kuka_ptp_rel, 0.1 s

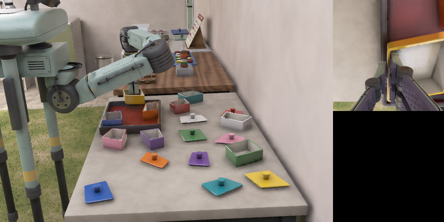R joints 6 110 -76 120 -65 92 114, 426 334 912, 0 0 -100, 5 -100 0, 3. Torso joints 582. Base. Camera 635 -1287 1409, -4 94 -35, 100 3 -4

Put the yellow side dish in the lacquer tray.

PTP_REL {A1 -0.05, A2 -0.50, A3 -1.07, A4 0.64, A5 -0.97, A6 -0.82, A7 0.28}
GRIP(0.0)
